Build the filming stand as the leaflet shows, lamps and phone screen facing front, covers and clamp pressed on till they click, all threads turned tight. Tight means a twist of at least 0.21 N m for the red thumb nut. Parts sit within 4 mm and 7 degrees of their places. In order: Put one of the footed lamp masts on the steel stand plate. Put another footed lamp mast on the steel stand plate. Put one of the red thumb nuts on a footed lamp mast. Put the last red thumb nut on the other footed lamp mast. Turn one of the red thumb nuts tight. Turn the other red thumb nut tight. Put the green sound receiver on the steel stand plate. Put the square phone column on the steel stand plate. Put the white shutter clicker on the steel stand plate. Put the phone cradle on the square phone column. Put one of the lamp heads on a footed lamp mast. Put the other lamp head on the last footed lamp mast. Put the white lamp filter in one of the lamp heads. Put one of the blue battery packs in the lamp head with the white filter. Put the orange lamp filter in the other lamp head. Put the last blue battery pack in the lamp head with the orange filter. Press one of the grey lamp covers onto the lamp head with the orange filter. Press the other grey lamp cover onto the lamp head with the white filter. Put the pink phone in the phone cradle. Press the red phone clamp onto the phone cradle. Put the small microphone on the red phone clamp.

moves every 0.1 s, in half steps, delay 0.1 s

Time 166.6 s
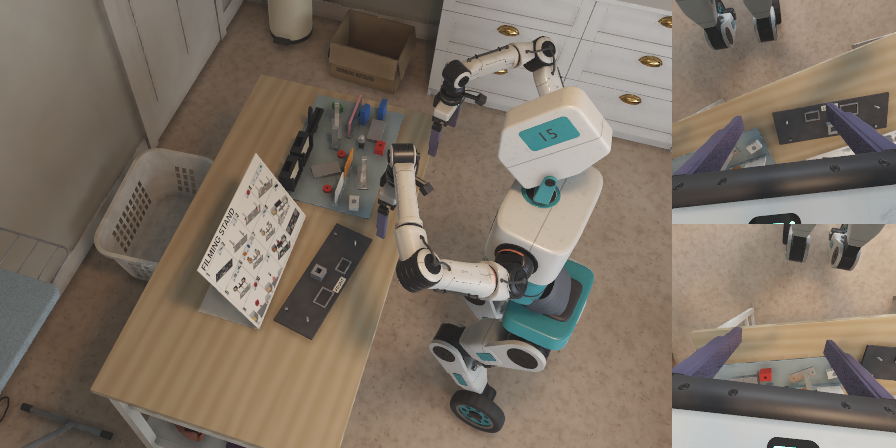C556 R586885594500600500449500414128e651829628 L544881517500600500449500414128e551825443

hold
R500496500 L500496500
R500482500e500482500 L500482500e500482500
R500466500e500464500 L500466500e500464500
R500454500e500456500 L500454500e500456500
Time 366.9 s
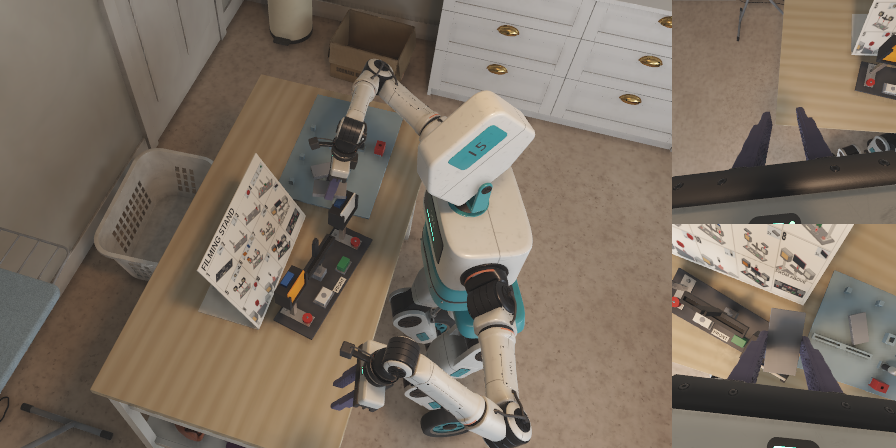C556 R497885537481598500498499600049e528838607 L505851378457590504510501600039e591836358

R458496377497442501500
R458498377499442502500
R457500374497444501500
R459500375497444501500
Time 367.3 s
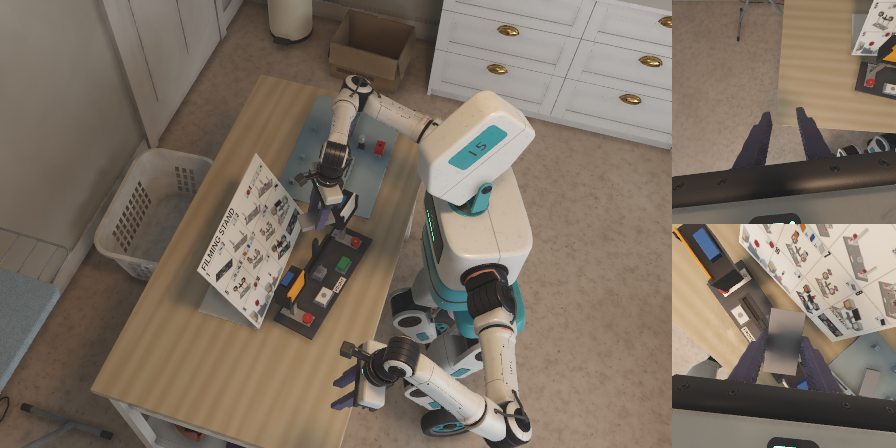C556 R488884510483598492456500590049e514836587 L505851378457590504510501600039e591836358

R458498377496444503500
R460498378498444504500
R461500380499444502500
R463502390499450502500
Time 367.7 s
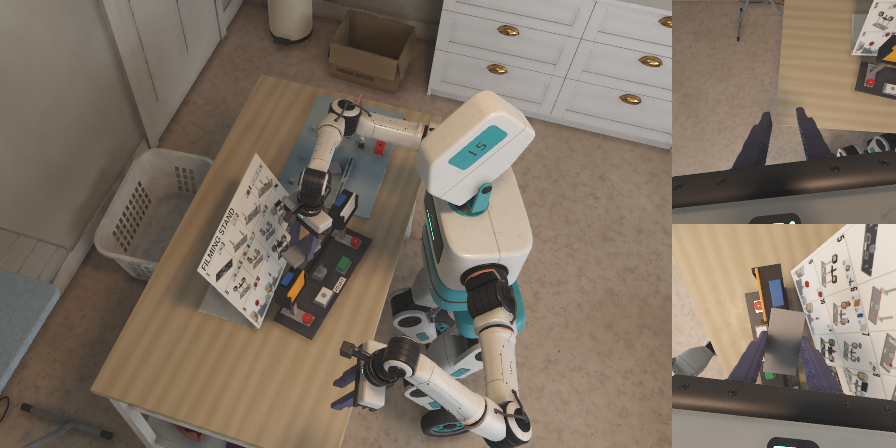C556 R479884484489598486422500563049e507836563 L505851378457590504510501600039e591836358

R470514421496464503500
R483524454496478503500
R491520482
R495508496
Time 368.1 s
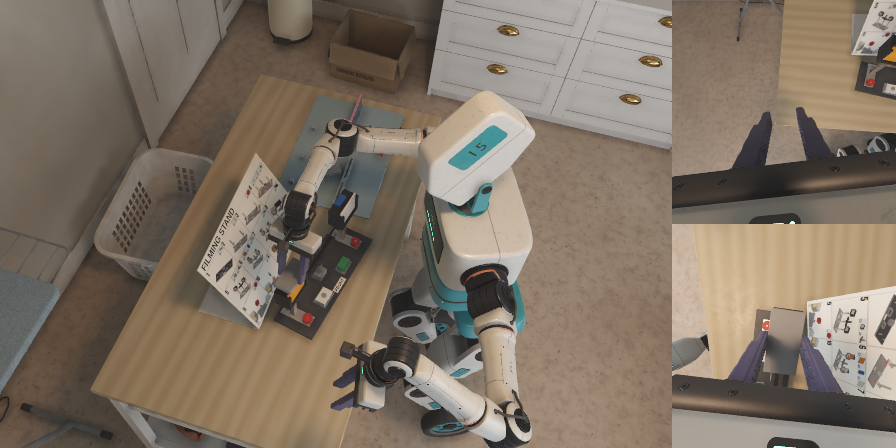C556 R475887472491598482412500547049e507838552 L505851378457590504510501600039e591836358

hold
hold
R497500501
R496502500500498500500
R497506501
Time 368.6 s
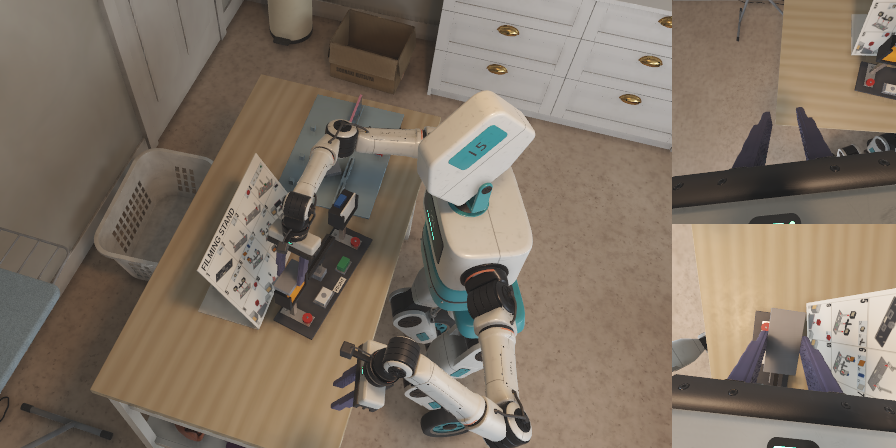C556 R474888472491598482412500547049e507839552 L505851378457590504510500600039e591836358

R500508500
R500510500
R500512500
R500512500
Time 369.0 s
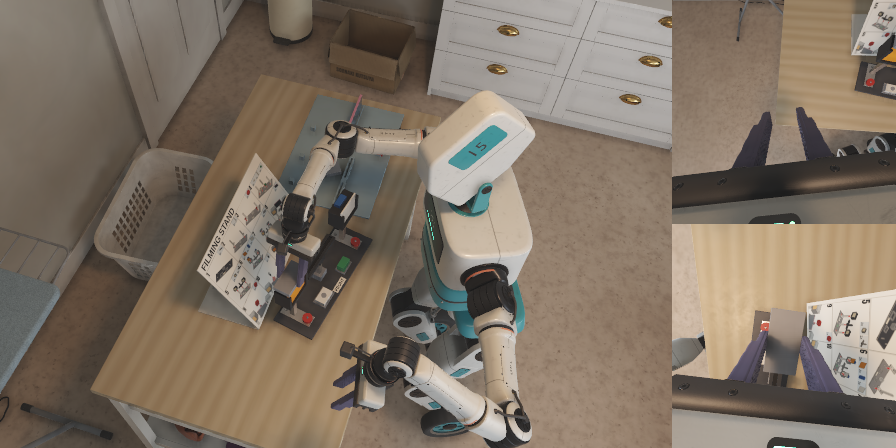C556 R474890472491598482411500546049e507840552 L505851378457590504510500600039e591836358

R500512500
R500510500
R500510500
R500512500
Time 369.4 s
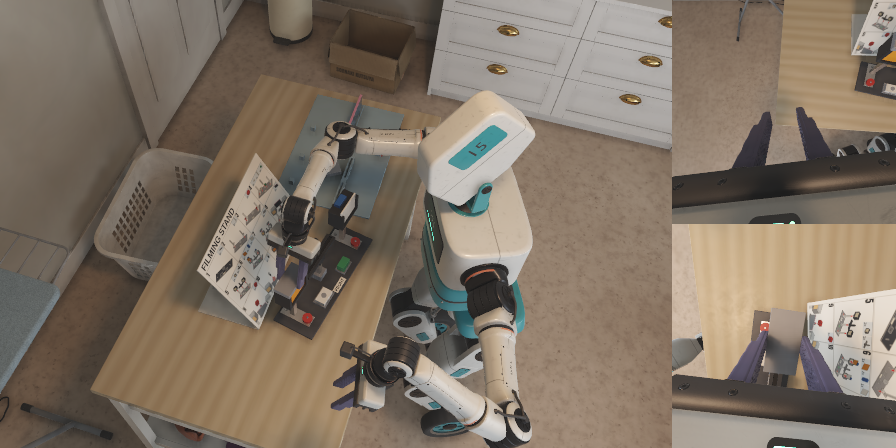C556 R474892472491598482411500547049e506841553 L505851378457590504510500600039e591836358

R498516499
R497520501
R497526501
R500530500
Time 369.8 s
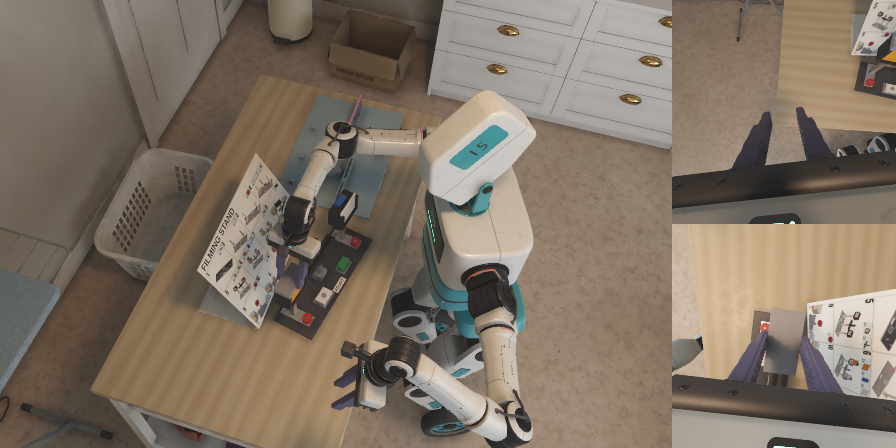C556 R474892472490598482411500546049e506841553 L506851378457590504510501600039e591836358

R500532500
R497532501
R496502498500500500500
R498502499
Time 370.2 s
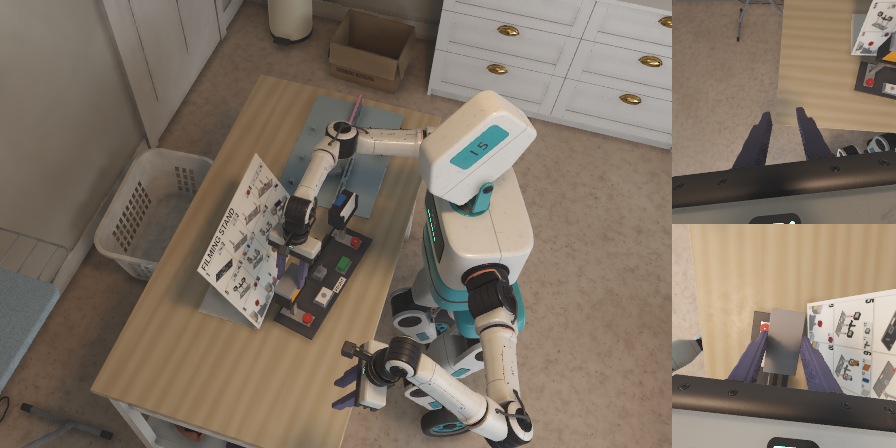C556 R474892472490598481412500547049e506841553 L506851378457590504510501600039e591836358

hold
hold
R498502499500500500500
hold
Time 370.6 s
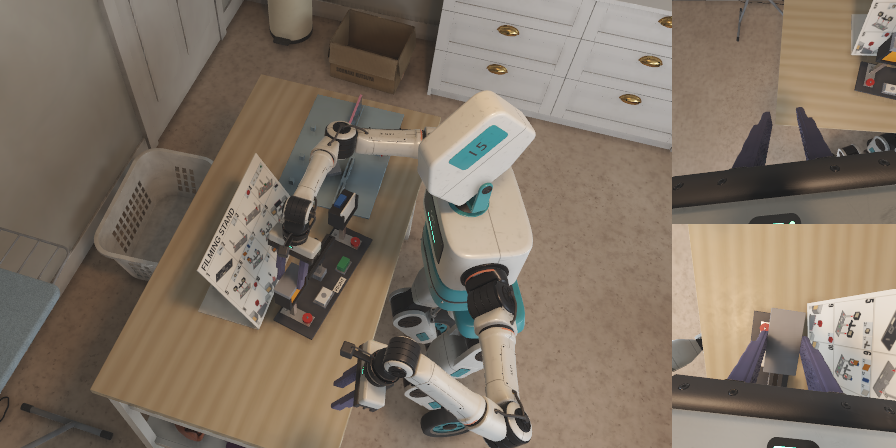C556 R474892472490598482412500547049e506841553 L505851378457590504510500600039e591836358

R498502499500500500513
R499502502502500501500
hold
hold
hold
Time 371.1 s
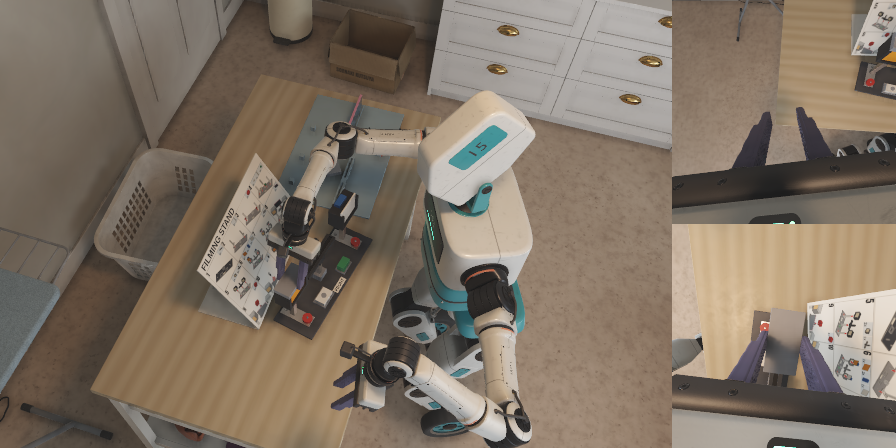C556 R474892472490598482412500547059e506841553 L505851378457590504510500600039e591836358

hold
R501500498
R501486498
R500464500
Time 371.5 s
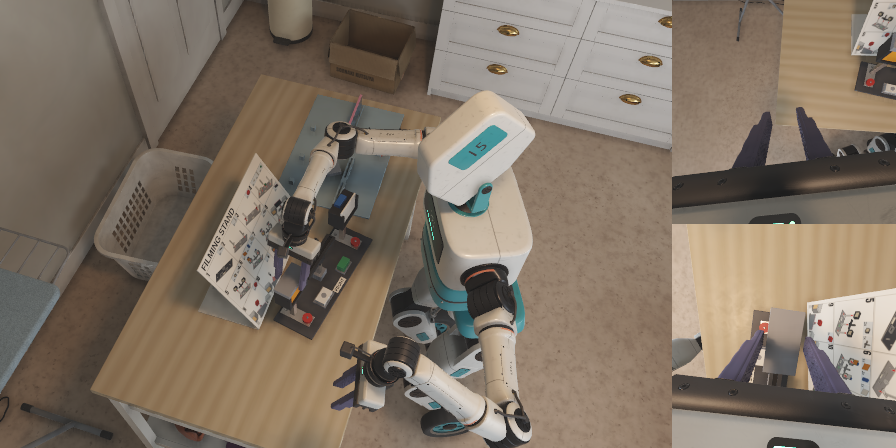C556 R474891472490598483412500547062e506840553 L505851378457590504510500600039e591836358

R500438504
R501416512500502500500
R507438544501508498500
R511490590504516497500
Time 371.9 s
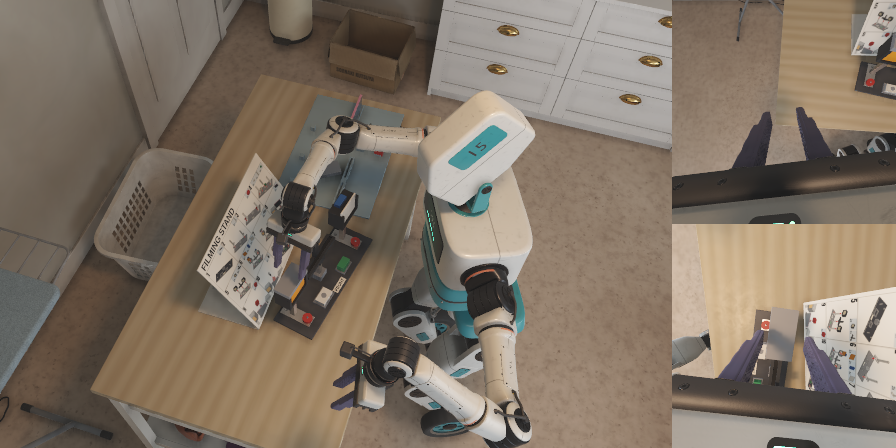C556 R475877476490598483413500549062e508833555 L505851378457590504510500600039e591836358

R515528619504520495500 L499500502
R517544624504522495500
R518548622504522495500
R518548622507520495500
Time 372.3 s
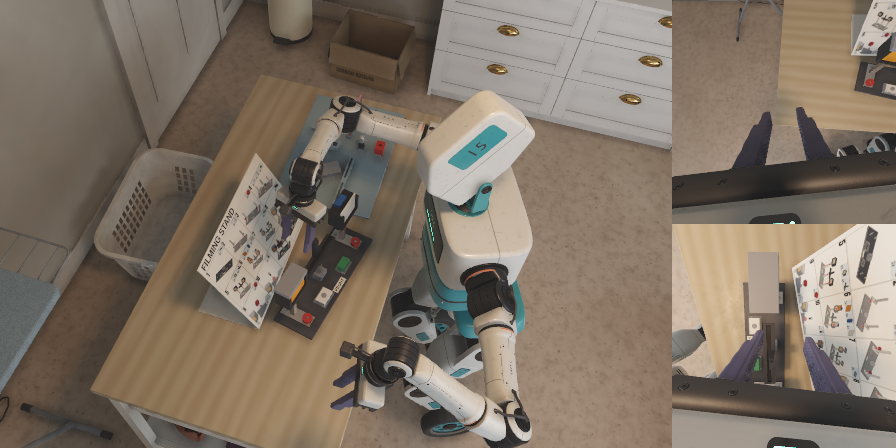C556 R479884502490599487422500562062e511838579 L505851378457590504510500599039e591836358

R519548625507520495500
R519548625504522495500
R520548623505522494500
R518546622505520494500
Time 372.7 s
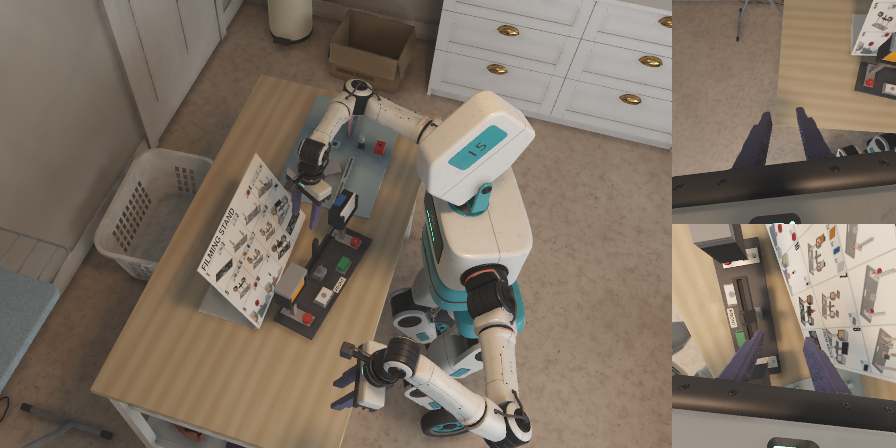C556 R483895529491599492433500574062e521845601 L505851378457590504510500599039e591836358

R519546621504520495500
R519546621504522495500
R519544621505522494500
R518544622505520494500
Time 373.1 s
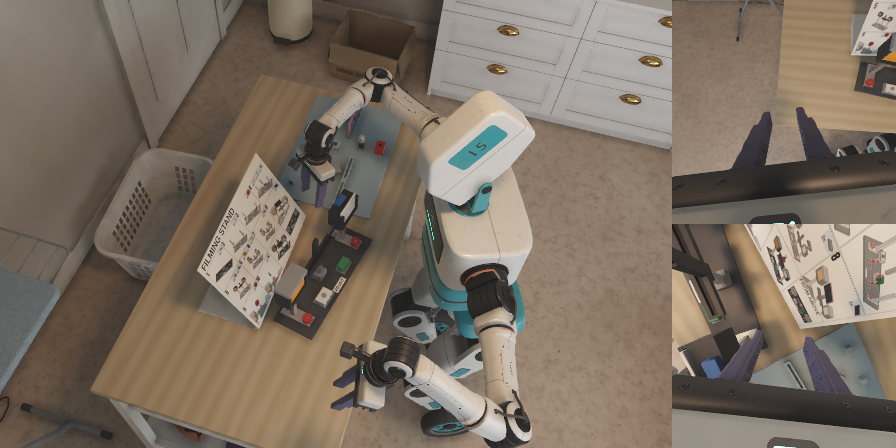C556 R488905556494600496446500584062e538849617 L505851378457590504510500599039e591836358

R516544622504520495500
R517544620504520495500
R520544619503520495500
R519544621503522495500
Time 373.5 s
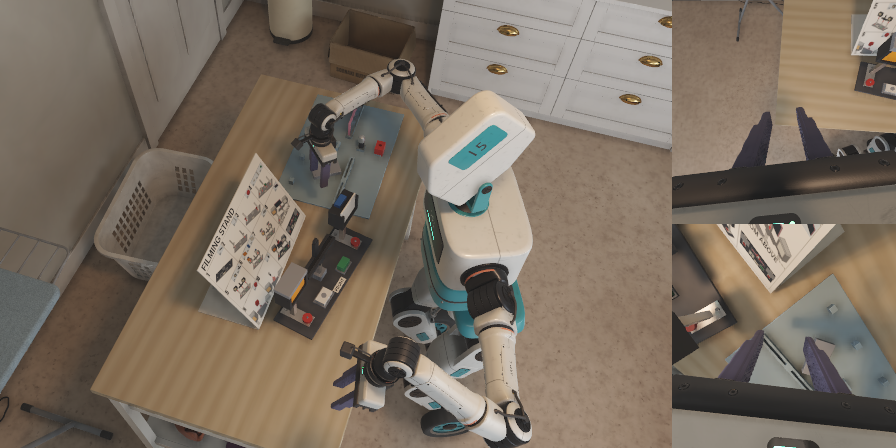C556 R493915583497600498459500591062e556851627 L505851378457590504510500599039e591836358

R517550615504520495500
R515558605504518497500
R512558575504514497500
R506556538
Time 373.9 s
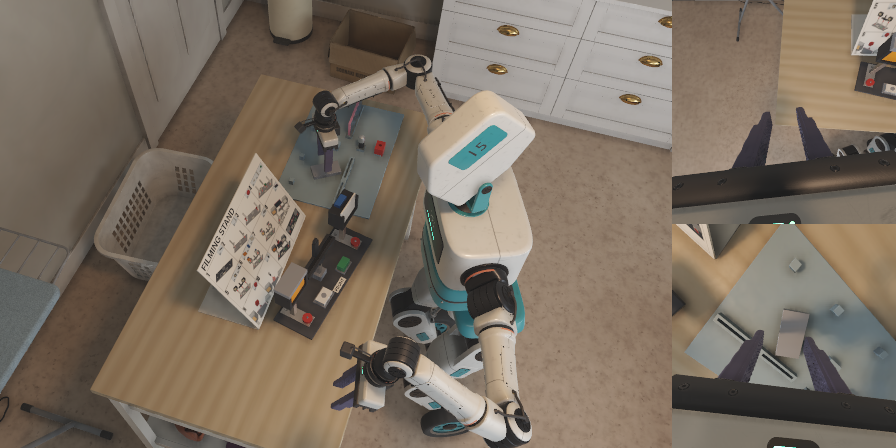C556 R496927605500600500472500596062e566850630 L505851378457590504510500600039e591836358

R501540512
R499518502
hold
hold
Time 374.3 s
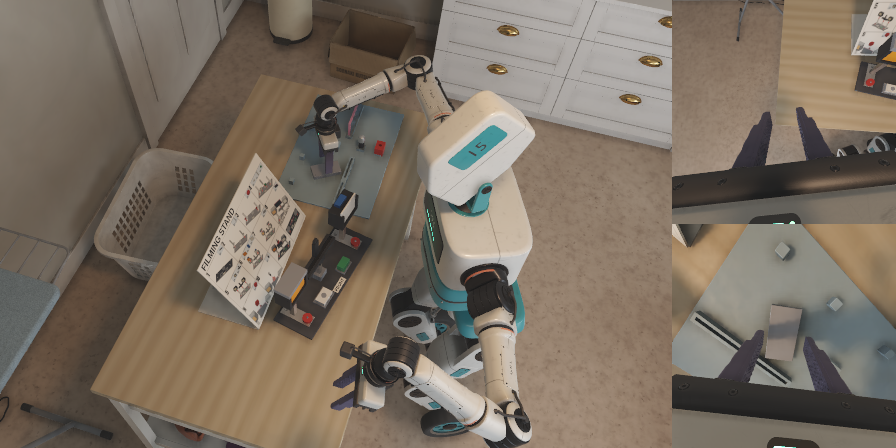C556 R497932606500600501472499596062e566851630 L505851378457590504510500600039e591836358

R501502498
R502518496497502501500
R502534496
R501540498
R500534500500500500460
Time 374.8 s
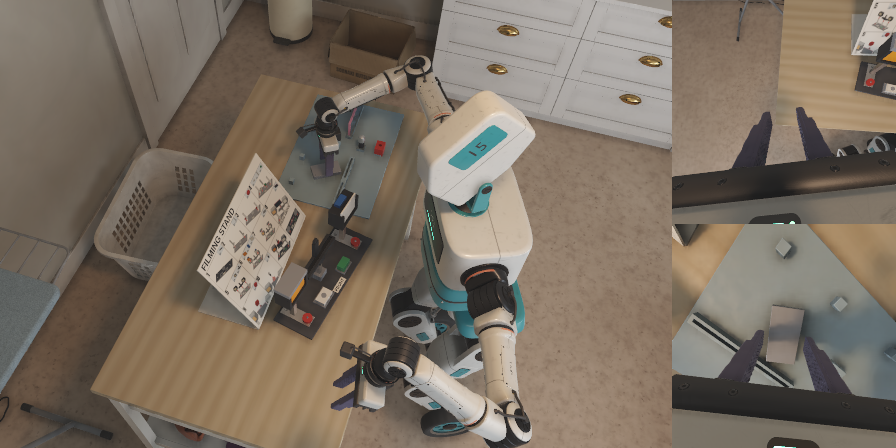C556 R497937606500600500473500596062e565852630 L505851378457590504510500600039e591836358

R502520501500500500460
R500506500500500500460
hold
R500500500
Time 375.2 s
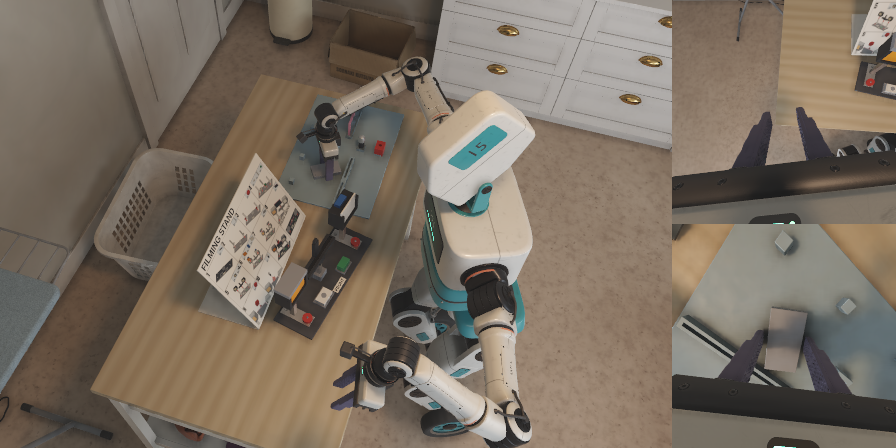C556 R497941606500600500473500596056e565852630 L505851378457590504510500600039e591836358

R500500500500500500460
R500496500500500500490
R500472500500500500490
R500442500500500500490
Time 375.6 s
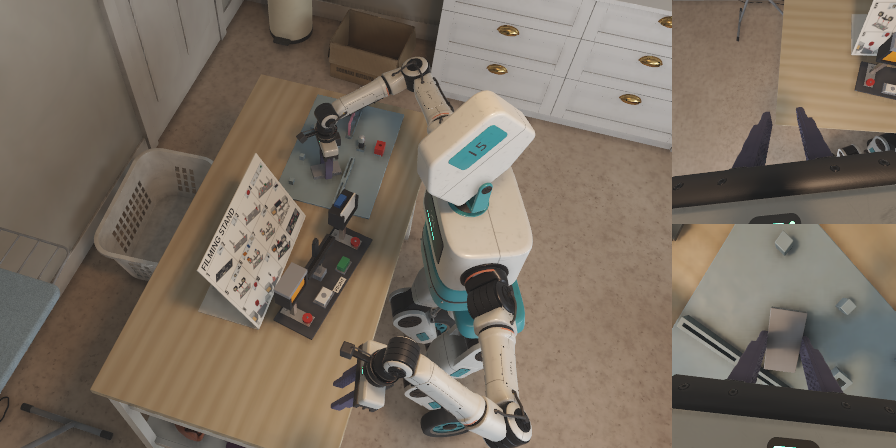C556 R497940606500600500473500596049e566852630 L505851378457590504510500600039e591836358

R500412500
R502390496500498500500
R505382480500494500500
R510388458501486498500
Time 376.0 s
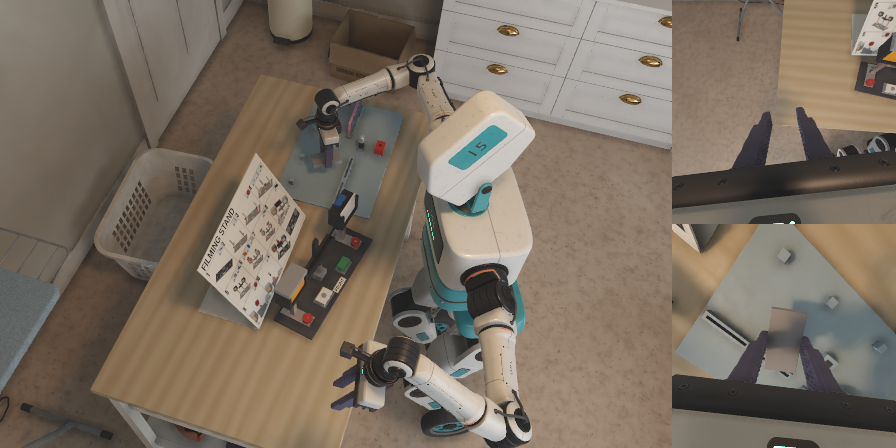C556 R497919605499600500472500596049e568849631 L505851378457590504510500600039e591836358

R515406429501476498500
R522426406499468497500e461490490 Le502500501
R524442392499464497500e450488484
R524450387498462499500e441490480
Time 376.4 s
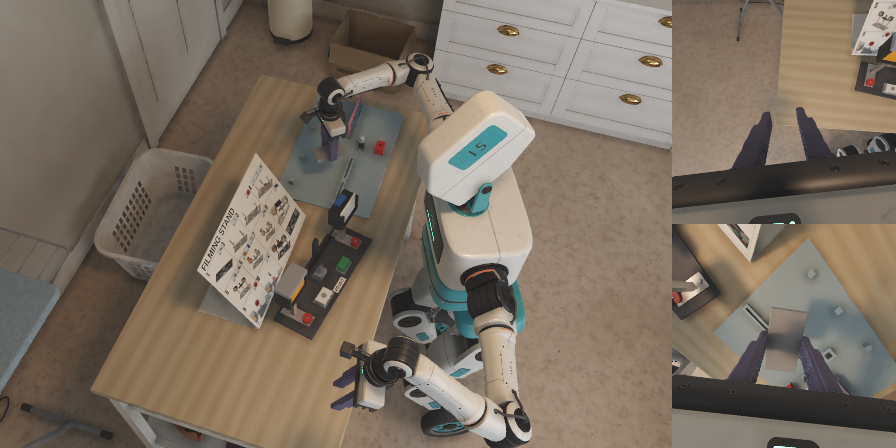C556 R500900588499600500454499589049e561847629 L505851378457590504510501600039e591836358

R526454384498460499500e430488470
R526454384499460497500e419482460
R526454384499460497500
R526456384498462499500
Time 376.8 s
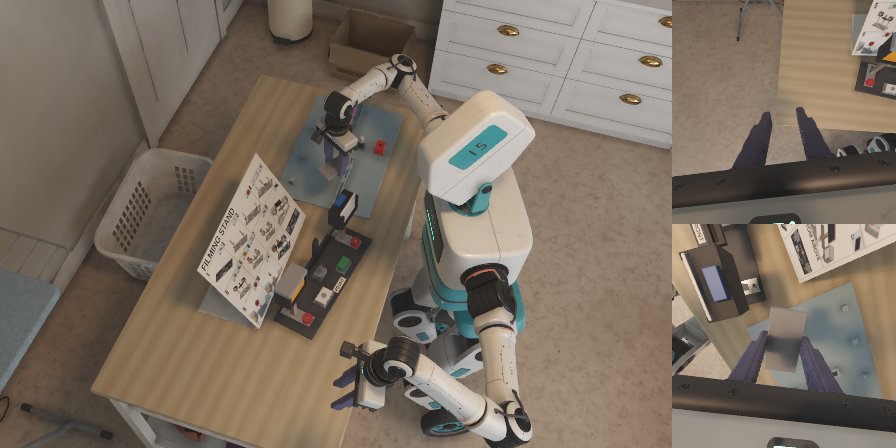C556 R506889563500600500430499571049e543844621 L505851378457590504510501600039e591836358

R524466387498462499500e422466437
R522480397500464500500e433460436
R515510434500478500500e461482461
R506536470498490499500
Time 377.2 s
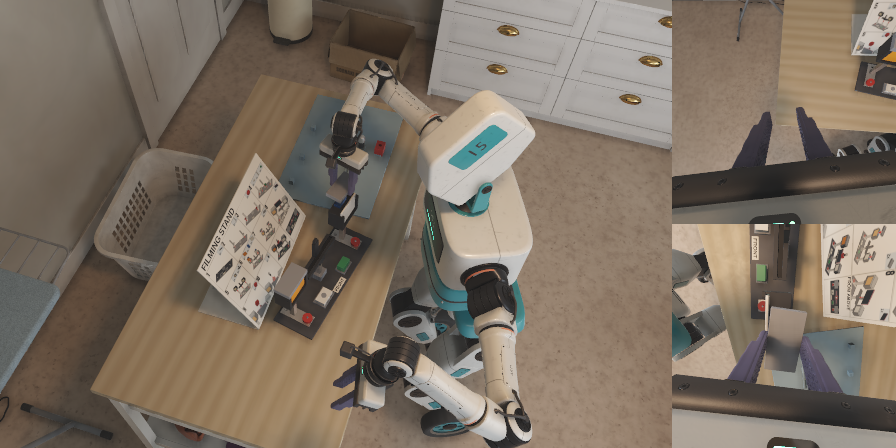C556 R510883540499600501413499550049e529837608 L505851378457590504510501600039e591836358

R502530492
hold
hold
hold
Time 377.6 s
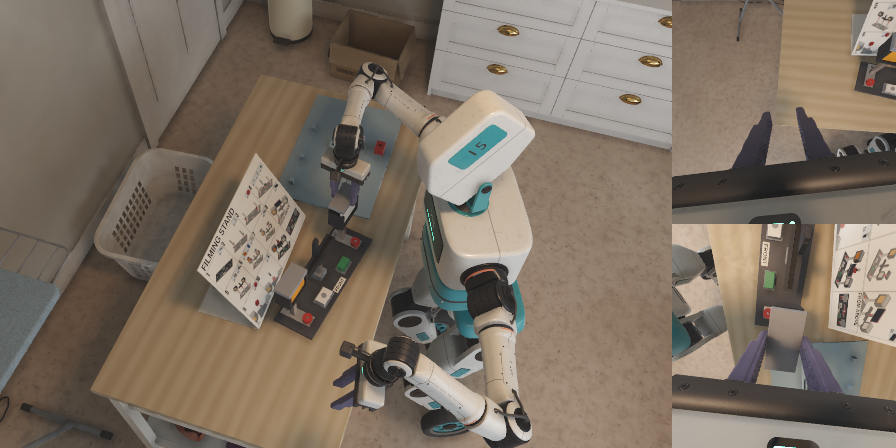C556 R511888538500600500412500548049e529839608 L505851378457590504510500600039e591836358

hold
R499502502
R499504502497500501500
R500508500
R500510500500500500500
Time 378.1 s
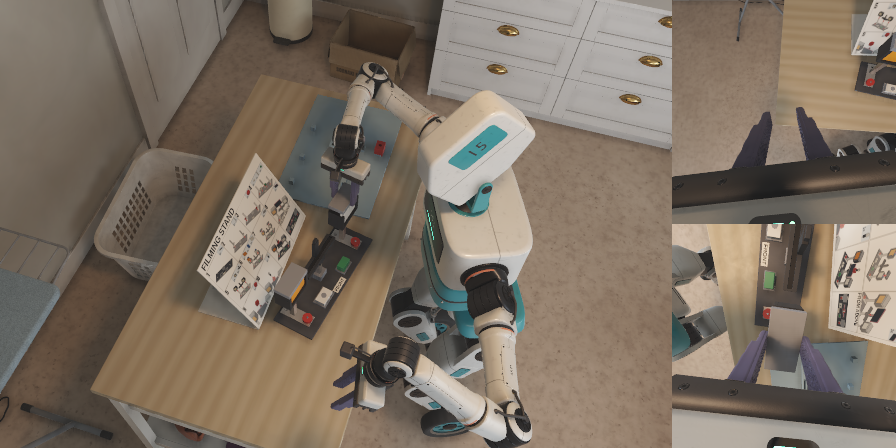C556 R510888538499600499412500548049e529840609 L505851378457590504510500600039e591836358

R500510500
R498510499
R500512500
R500512500
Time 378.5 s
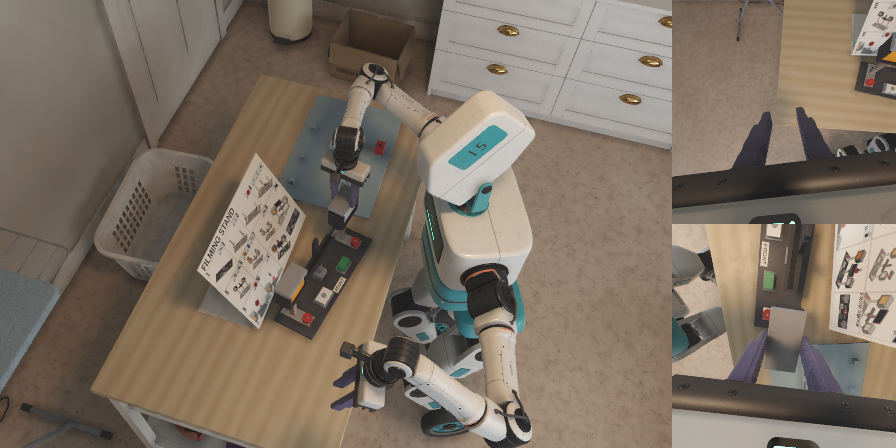C556 R510891538500600499412500548049e529841609 L505851378457590504510500600039e591836358

R500510500
R500510500
R500514500
R500518500
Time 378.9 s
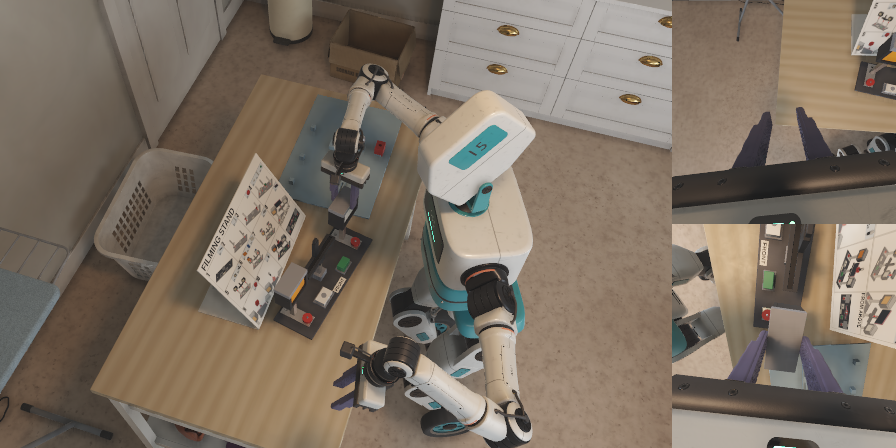C556 R510892538499600500412500548049e529841609 L505851378457590504510500600039e591836358

R500524500
R500528500
R497502501500500500500
hold
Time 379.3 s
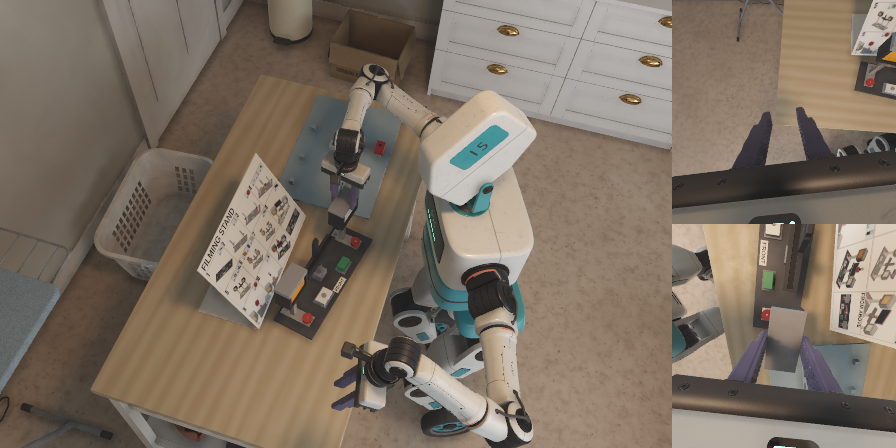C556 R510892538499600500412499548049e529841609 L506851378457590504510500600039e591836358

hold
R500502500
hold
hold
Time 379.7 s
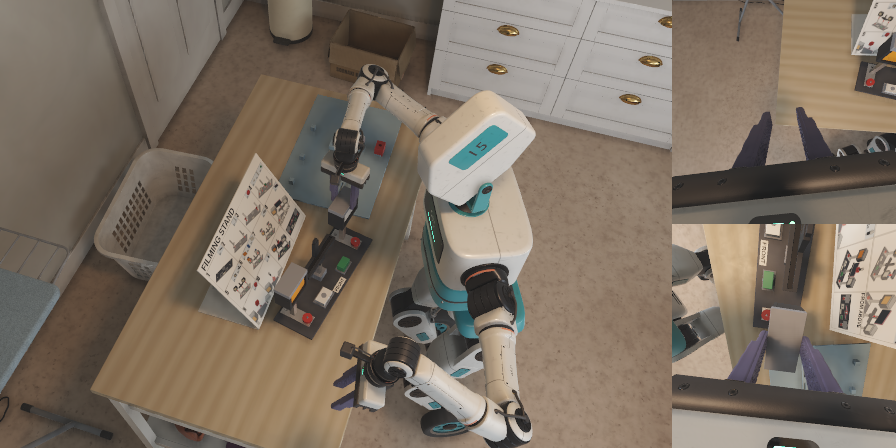C556 R510892538499600500412500548049e529841609 L505851378457590504510500600039e591836358

R500500500
hold
hold
hold
hold
R500500500500500500513
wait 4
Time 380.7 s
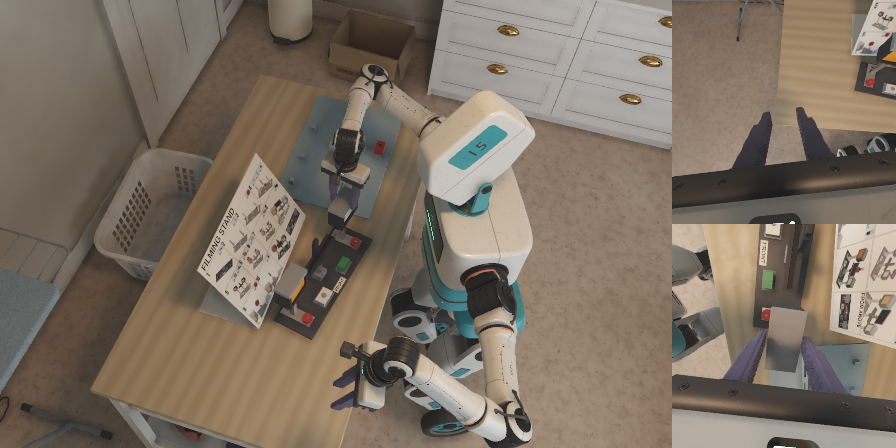C556 R510892538499600500412499548062e529841609 L505851378457590504510500600039e591836358

hold
R500490500
R500470500
R499456511
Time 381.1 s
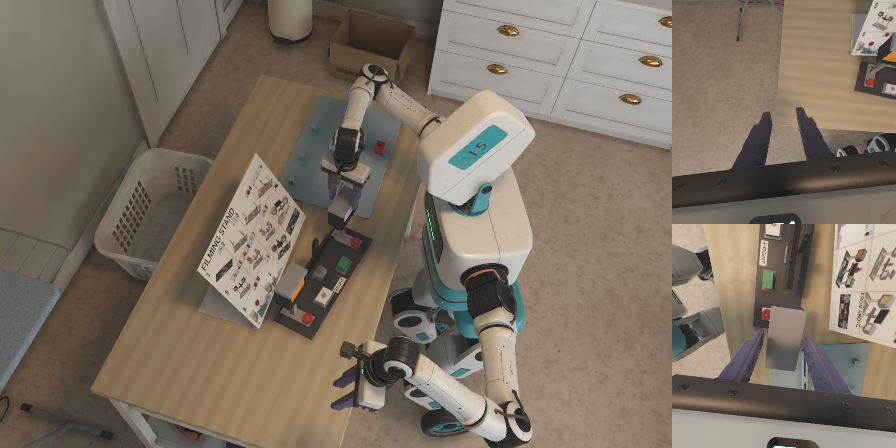C556 R510889538499600500412499548062e529840609 L505851378457590504510500600039e591836358

R502452532500498500500
R504468564498496499463
R506504597501496498500
R507532617501494498500
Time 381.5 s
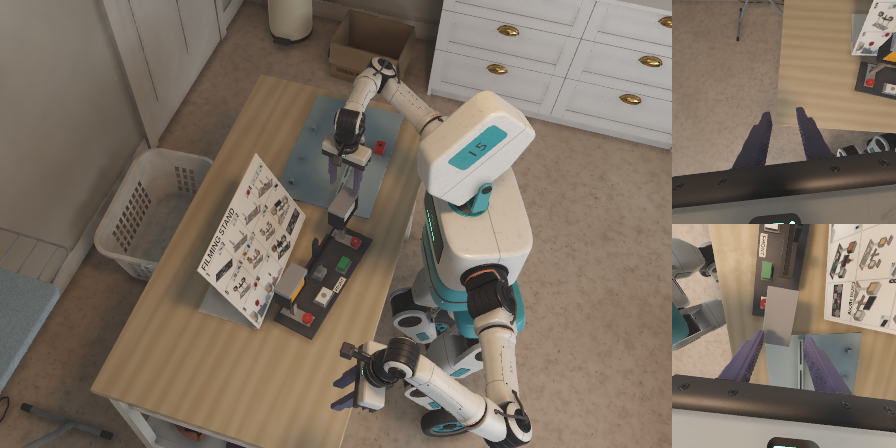C556 R511884552499600499411500546054e539841618 L505851378457590504510500600039e591836358

R507538622500494500500
R507536622502494501500
R508536620503494499500
R507538622503494499500
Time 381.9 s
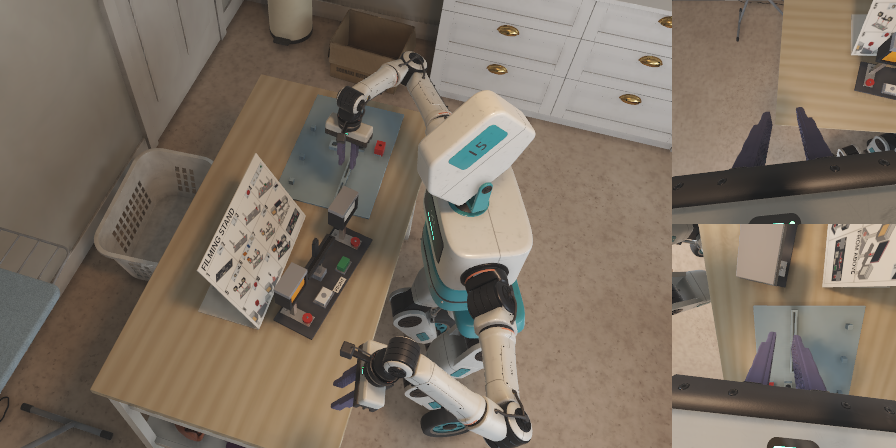C556 R513892578500600499409500542025e565846630 L505851378457590504510500599039e591836358

R507538622502494501500
R507536622502494501500
R507536622502494501500e572506507
R507538622501494498500e556508503
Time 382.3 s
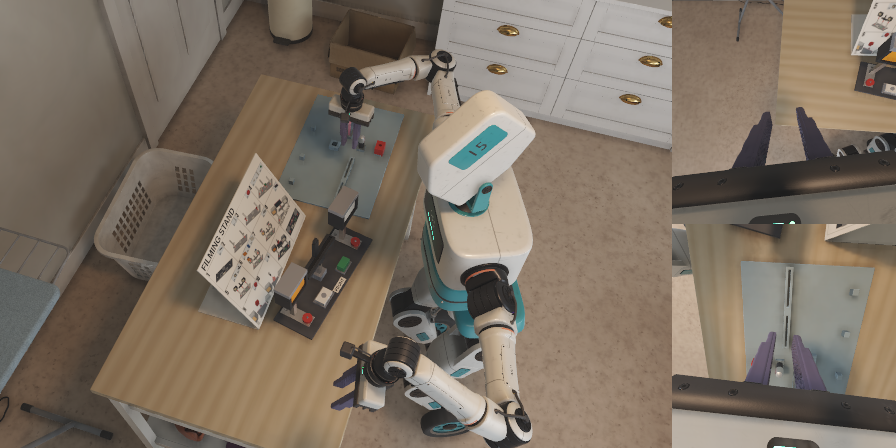C556 R516900605500600499407500537025e585847632 L505851378457590504510500600039e591836358

R507536622501492498500e545504500
R505536621502492501500e534498499
R505538621504494502500e523500498
R505538621502494501500
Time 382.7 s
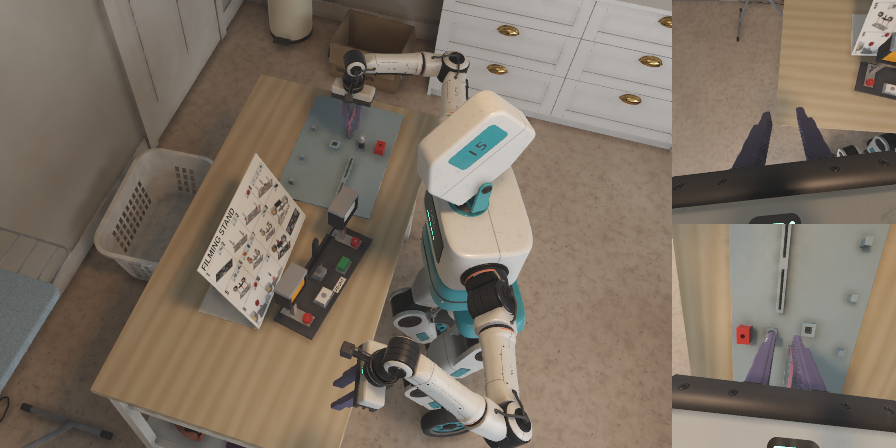C556 R518909632500600499405501533025e593848632 L505851378457590504510500600039e591836358

R505536616502494501500
R503536597
R500538563502496501500
R498534530
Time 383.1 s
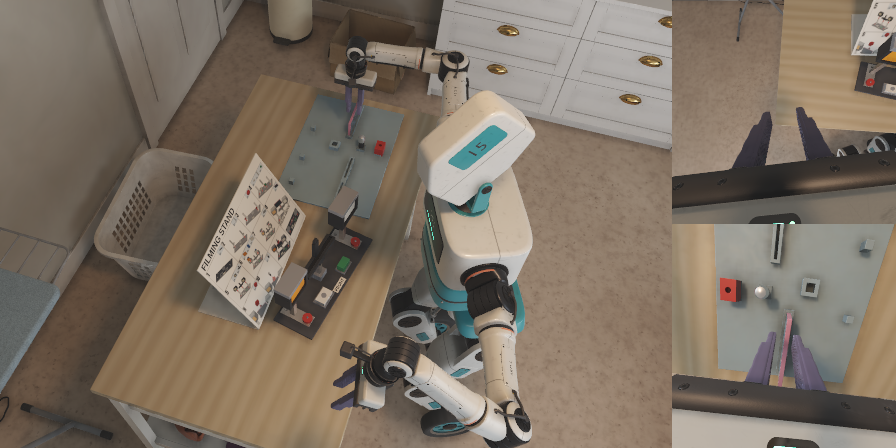C556 R520917653501600499404501529025e591847632 L505851378457590504510500599039e591836358

hold
hold
hold
R498500499
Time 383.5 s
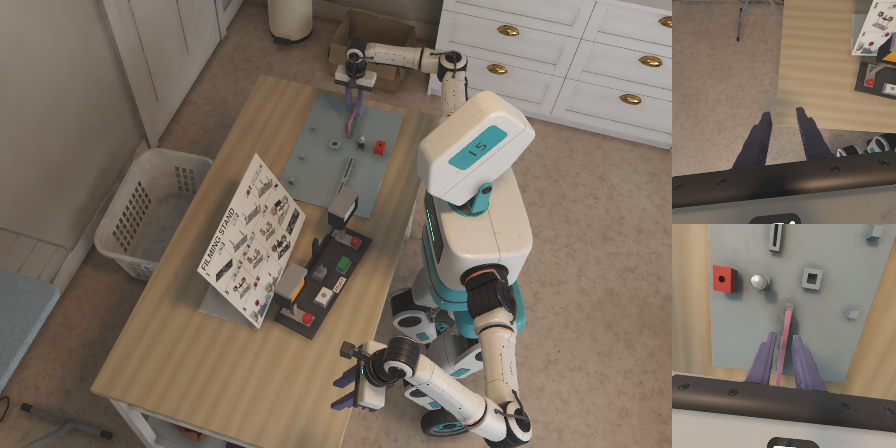C556 R520919654500600499404500529025e591847632 L505851378457590504510500600039e591836358

hold
hold
R498500499
hold
R498500499
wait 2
R502518501
R501534503502500501500
